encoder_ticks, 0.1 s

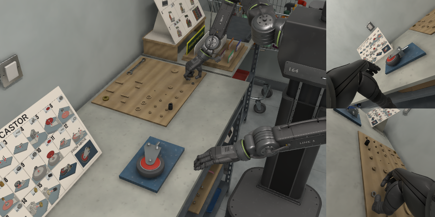R joints 63 146 -136 127 -48 -15 135, 43 -514 34, 0 0 -100, 78 -63 0, 13, tips 14 21 91, 14 57 91, 5 36 62, -9 34 56, -18 33 50. L joints 85 3 -106 64 102 -19 -12, 588 -167 117, 12 -27 -96, -41 87 -29, 81, tips 13 10 103, 18 -89 104, 3 -90 105, -11 -90 102, -24 -88 86. Torso joints 769. Base. Camera 1316 101 938, -68 -41 -61, -52 85 0
2762,3713,505,3488,1500,1877,3583,13,14,21,91,14,57,91,5,36,62,-9,34,56,-18,33,50,3010,2086,843,2775,3209,1828,1917,81,13,10,103,18,-89,104,3,-90,105,-11,-90,102,-24,-88,86,769,0,0,2048

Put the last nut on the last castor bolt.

2791,3688,470,3465,1486,1857,3589,13,14,21,91,14,57,92,5,36,62,-9,34,55,-18,33,50,3009,2085,844,2773,3210,1828,1915,81,13,10,103,18,-89,104,3,-90,105,-11,-90,102,-24,-88,86,770,0,0,2048
